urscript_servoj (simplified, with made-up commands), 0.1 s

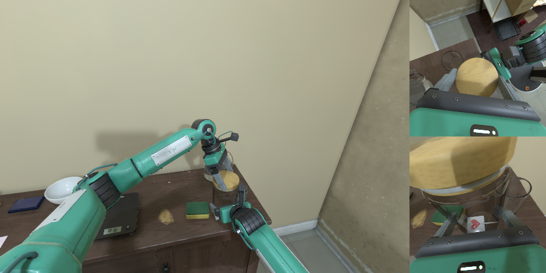R joints 46 -9 -62 66 -160 36 18, 669 296 869, 57 67 -47, 76 -65 0, 99. L joints 62 46 -48 84 -92 90 -47, 670 296 997, 9 -44 -89, -98 -22 0, 97. Torso joints 640. Camera 122 63 1465, 76 46 -45, 52 -85 1
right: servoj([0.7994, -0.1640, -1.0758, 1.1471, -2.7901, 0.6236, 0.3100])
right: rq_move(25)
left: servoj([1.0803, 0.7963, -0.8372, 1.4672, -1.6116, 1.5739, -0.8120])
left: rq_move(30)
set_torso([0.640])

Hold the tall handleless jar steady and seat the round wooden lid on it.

right: servoj([0.7988, -0.1644, -1.0762, 1.1461, -2.7923, 0.6224, 0.3102])
right: rq_move(49)
left: servoj([1.0756, 0.7980, -0.8376, 1.4691, -1.6125, 1.5699, -0.8131])
left: rq_move(53)
